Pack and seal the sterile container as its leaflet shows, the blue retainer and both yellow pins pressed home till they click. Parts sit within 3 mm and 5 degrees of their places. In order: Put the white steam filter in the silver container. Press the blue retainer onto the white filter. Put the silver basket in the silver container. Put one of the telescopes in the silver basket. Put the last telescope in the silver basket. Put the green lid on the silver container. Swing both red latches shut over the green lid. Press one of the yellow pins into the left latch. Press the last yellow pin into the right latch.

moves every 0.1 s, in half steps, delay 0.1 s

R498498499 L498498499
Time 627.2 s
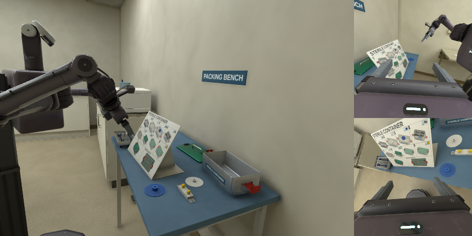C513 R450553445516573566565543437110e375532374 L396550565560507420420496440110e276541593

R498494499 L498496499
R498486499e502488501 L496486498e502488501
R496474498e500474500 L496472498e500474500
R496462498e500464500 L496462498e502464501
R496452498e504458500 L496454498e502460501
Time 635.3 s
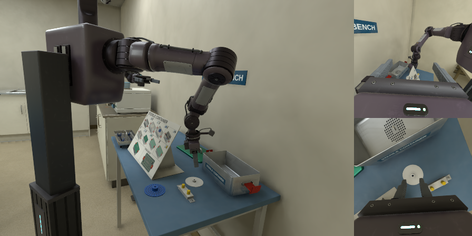C513 R531607465516599501496501400034e535493407 L464510542568507427427496432110e341500556

R498536499498506503500
R498516499
hold
hold
hold
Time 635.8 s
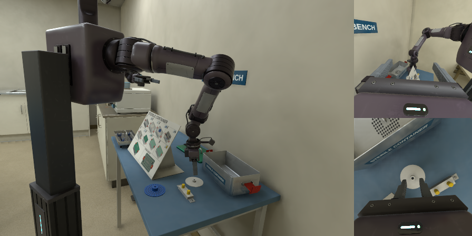C513 R531614465514599499492500400034e535495411 L464510541568507427427496432110e341500556

hold
hold
hold
R498496496
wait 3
R497514501
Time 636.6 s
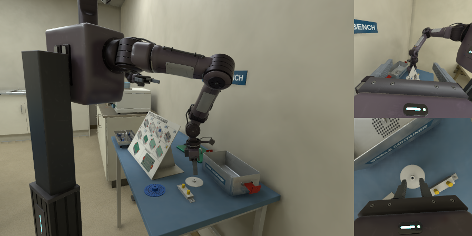C513 R531613465514599499493500400034e535495410 L464510541568507427427496432110e341500556

R499530502
R500542500
R500544500
R498536499501498498500
R499524497
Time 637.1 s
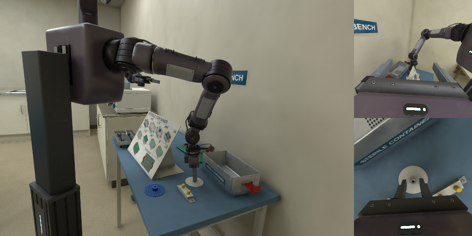C513 R532624465514599499493500400034e535500416 L464510541568507427427496432110e341500556

R499510497
R498502499
hold
hold
R498498499500500500481
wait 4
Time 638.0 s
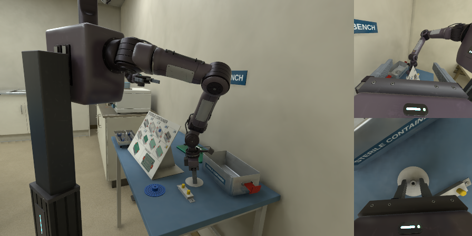C513 R532625465514599499493500400033e535500416 L464510541568507427427496432110e341500556

hold
hold
hold
R498486499500500500497
R498472499
R498456499
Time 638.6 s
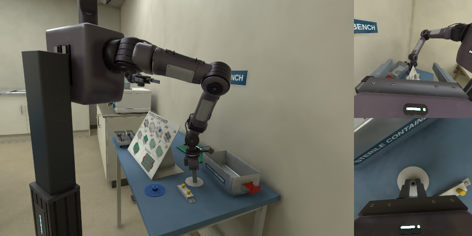C513 R532623465514599499493500400017e535499415 L464510541568507427427496432110e341500556

R499440497
R503424499500498500500e501466470
R512416500500492500500e497466470
R531416502500486500500e494470462
R552422503500482500500e493474464
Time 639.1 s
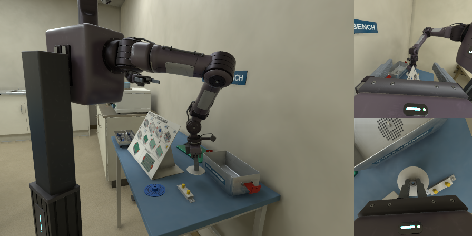C513 R534605465514599500498500400017e534491404 L464510541568507427427496432110e341500556

R571436505500478500500
R587450507500476500500
R595472507499474502500
R600492508500472500500
R597516508500472500500
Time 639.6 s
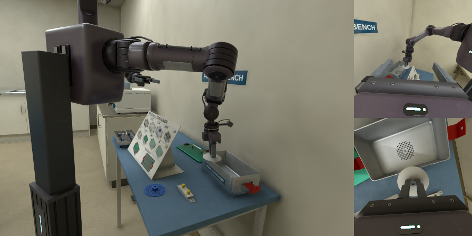C513 R557592467513599503520500402017e533488402 L464510541568507427427496432110e341500556

R589538506498474499500
R574554504499478497500
R555562502501482498500
R531562502501486498500e507520555
R513556501501490498500e505524547
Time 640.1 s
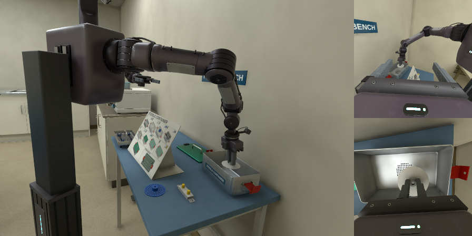C513 R578605469512599505540500408017e536492415 L464510541568507427427496432110e341500556

R503542499e501522531
R497530498
R496512500
R497502498
hold
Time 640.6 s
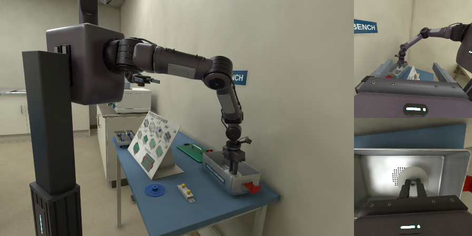C513 R579614469512599506543500410017e536495419 L464510541568507427427496432110e341500556

hold
hold
R493500508
R489502519
R487506530
R486508531
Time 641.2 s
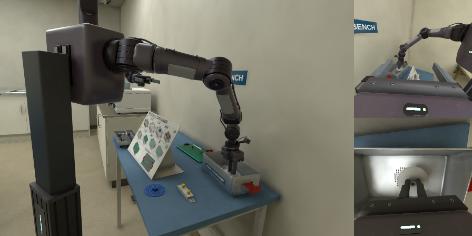C513 R578615472512599506543500410017e536496420 L464510541568507427427496432110e341500556

R487510527498498499500
R489510519
R493510512
R497510505
R497510501
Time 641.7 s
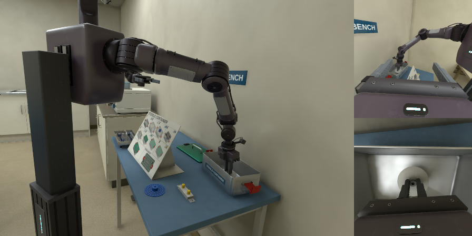C513 R576618478513599505543499410017e536499427 L464510541568507427427496432110e341500556

R496512500
R497514498
R498516499
R498516499
R497516498
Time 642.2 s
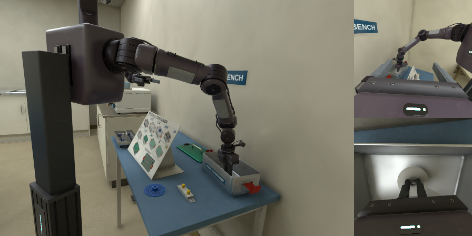C513 R576622478513599506543499410017e535502429 L464510541568507427427496432110e341500556

R497516498
R497514498
hold
hold
R498500499500500500515
R498498499
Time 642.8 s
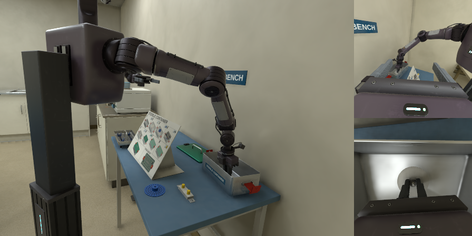C513 R576625478513599506543499410017e535503430 L464510541568507427427496432110e341500556

hold
hold
hold
R497496498
hold
hold
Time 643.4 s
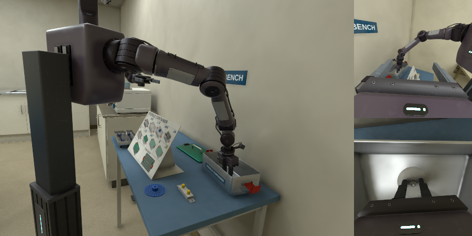C513 R576625478513599506544500410033e535503430 L464510541568507427427496432110e341500556

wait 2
R497482498500500500512
R497462498
R497438498500496500500
R493420500500492500500
R485410498500488500500
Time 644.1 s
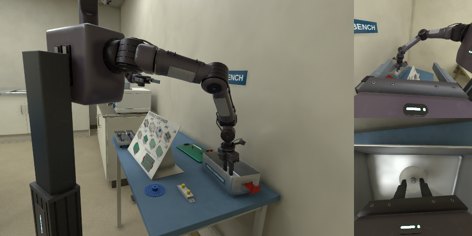C513 R575615478513599506545500411045e536496423 L464510541568507427427496432110e341500556

R473412495500486500500
R457428494500486500500
R442450489500486500500e497474461
R421470477500484500500
R406484466499482502500
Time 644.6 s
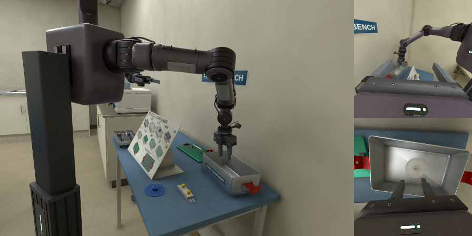C513 R565596476512599508557500418045e535487408 L464510541568507427427496432110e341500556

R400494460499478502500
R401500459500476500500
R400502458502478501500
R400504458502476501500
R403514460500474500500
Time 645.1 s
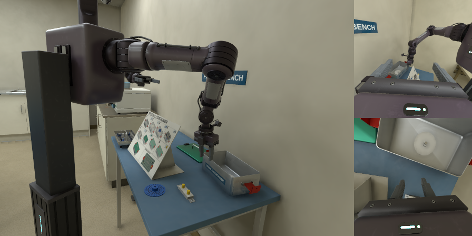C513 R541595466510599510571500430045e531488395 L464510541568507427427496432110e341500556

R407526462499474502500
R412542465499474502500
R417556468500474500500
R417558468500476500500
R414550466502480501500e503520511
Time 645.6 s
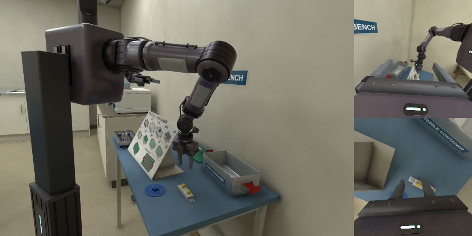C513 R514606456507599512587500451045e529491391 L464510541568507427427496432110e341500556

R410536464502484501500e499524506
R409526458500488500500e499524506
R416514462500490500500e499520502
R429506470500490500500e501516503
R452500479500492500500
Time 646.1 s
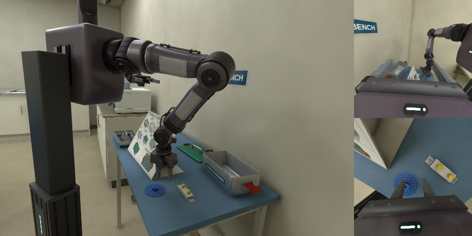C513 R490614446505599513593500463045e529496392 L464510541568507427427496432110e341500556

R470494487502494501500
R485494494
hold
hold
hold
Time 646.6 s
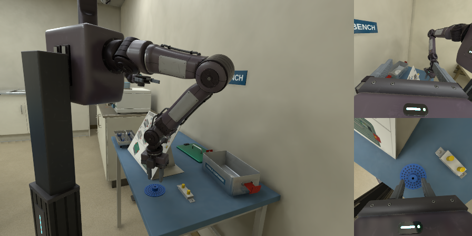C513 R485614444504599514594501467045e528496391 L464510541568507427427496432110e342501556

hold
hold
hold
R498502499
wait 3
R497514498
R497530501498500499500
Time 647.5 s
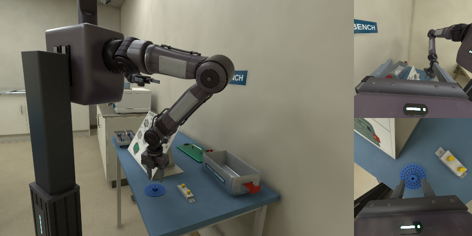C513 R485614444504599514594501467045e529497392 L464510541568507427427496432110e341500556

R499540502
R499542502
R497536501
R497524501
R497510498
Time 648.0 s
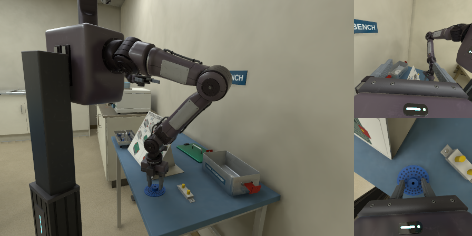C513 R485625444505599513594500467045e530505400 L464510541568507427427496432110e341500556

R499502497
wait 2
R498500499500500500460
R498500499500500500460
R498498499501500498460
R498498499
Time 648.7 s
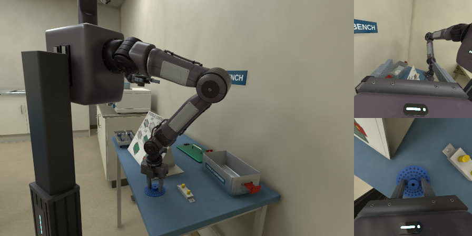C513 R485626444505599513594500467045e530505400 L464510541568507427427496432110e341501556

R497500498500500500460
R498500499500500500472
hold
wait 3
R499486497
R501470498
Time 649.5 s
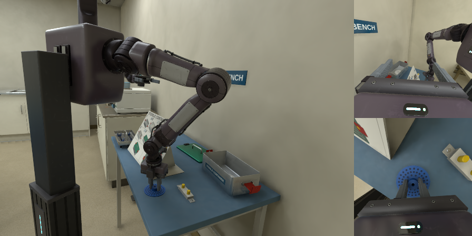C513 R485625444505599513594499467027e530504399 L464510541568507427427496432110e341501556

R509454501500504500500
R520442505500508500500
R541436510500512500500
R563436516500516500500
R581444520500520500500
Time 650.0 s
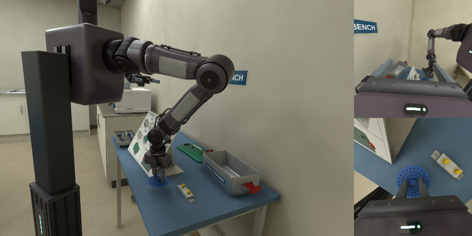C513 R492611446506599513592500460027e527493388 L464510541568507427427496432110e341501556

R594454522500522500500
R599466525500522500500
R600472526500524500500
R602476527500526500500
R604478528500526500500
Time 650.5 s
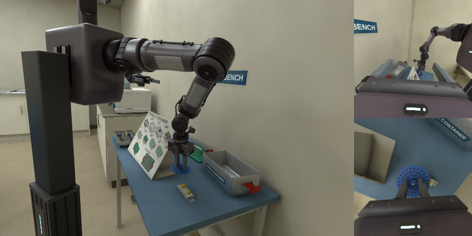C513 R519600453508599512581500441027e526488384 L464510541568507427427496432110e341501556

R602478527498526499500
R600478526498526499500
R602480527501526498500
R602482527501526498500
R602486527500524500500
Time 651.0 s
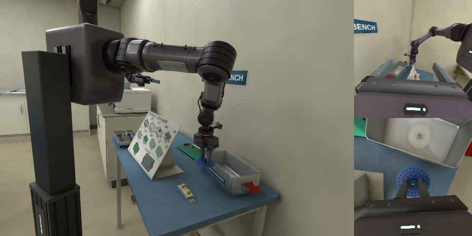C513 R548595461510599509564500423027e529490392 L464510541568507427427496432110e341500556

R602492527500522500500e524508558
R596506526501518498500
R588522524499516497500
R564542517499514497500
R542554511501512498500
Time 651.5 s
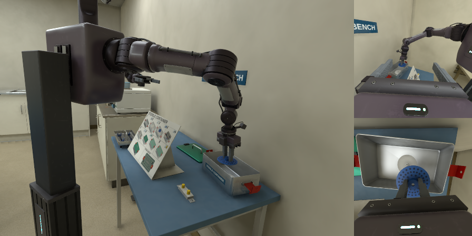C513 R574597469511599507548500412027e535494407 L464510541568507427427496432110e341500556

R520560502
R505558499501504498500
R498546499
R496532500
R497516498
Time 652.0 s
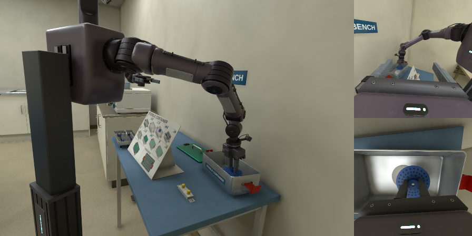C513 R579612470512599506543501410027e535500415 L464510541568507427427496432110e341500556

hold
hold
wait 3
R497496501
R497494501
hold
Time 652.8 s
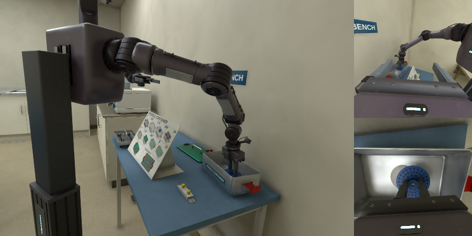C513 R578614470512599507544501410027e535501415 L464510541568507427427496432110e341500556

hold
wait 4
R493500508
R490502517
R488504525498500499500
R487506530
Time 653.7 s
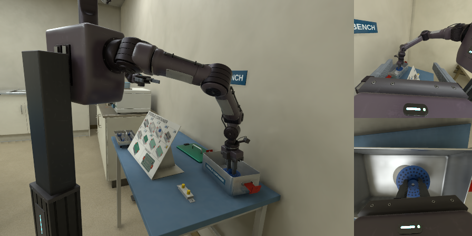C513 R577614473512599506543500410027e535502417 L464510541568507427427496432110e341500556

R487508527
R489510519
R494510510
R495512504
R497512501
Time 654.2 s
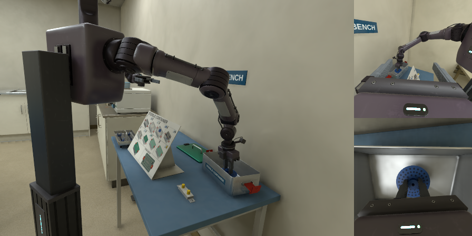C513 R575617478513599506544500410027e535504422 L464510541568507427427496432110e341500556

R498512499
R498510499
R498510499
R497508498
R497508498
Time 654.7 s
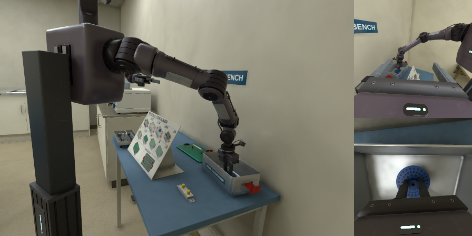C513 R576621478513599506544500410027e534506424 L464510541568507427427496432110e341500556

R497508498
R497506498
hold
hold
R496506500
R496512500
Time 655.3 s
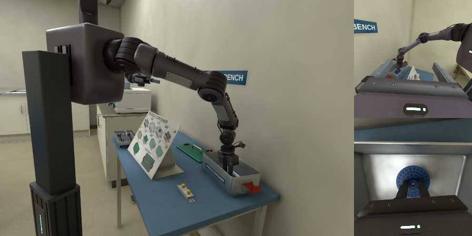C513 R576623478513599506543500410027e534507425 L464510541568507427427496432110e341500556

R496514500
R497522498
R497526498
R497530498
hold
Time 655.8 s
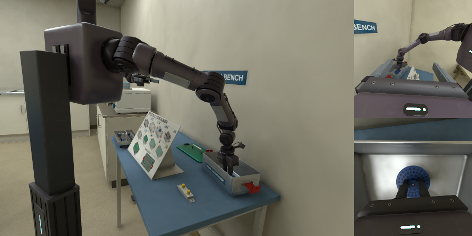C513 R576624478514599506543500410027e533508426 L463510541568507427427497432110e342500556

hold
R497532498
hold
R495524497
R494514499
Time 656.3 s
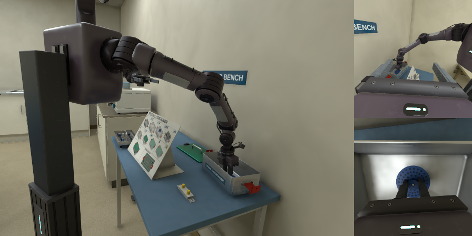C513 R576624478514599506543499410027e533509427 L463510541568507427427497432110e342500556

R494502499e502494504
R494492499
R496490500
hold
R496490500
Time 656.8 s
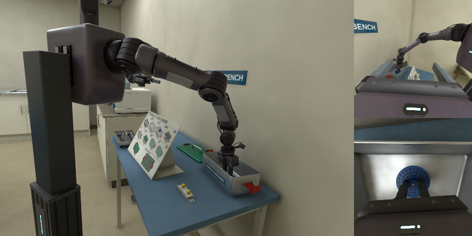C513 R576624478513599505543499410027e534507425 L465510541568507427427496432110e341500556

hold
hold
R498496499500500500514
R498498499
hold
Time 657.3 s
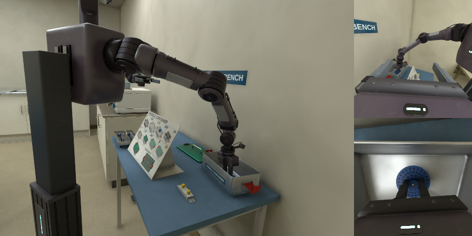C513 R576624478512599506544500410027e534507426 L464510541568507427427496432110e341500556

hold
R497500498
hold
hold
hold
